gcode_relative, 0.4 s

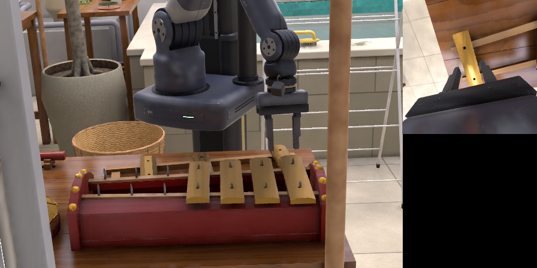R 274 390 55, 14 9 -99, 55 -83 1, 47. Base. Camera 1581 895 585, -83 -45 -34, -47 88 -5

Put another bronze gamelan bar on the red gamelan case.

G91 G1 X-0.2 Y-0.4 Z-2.8
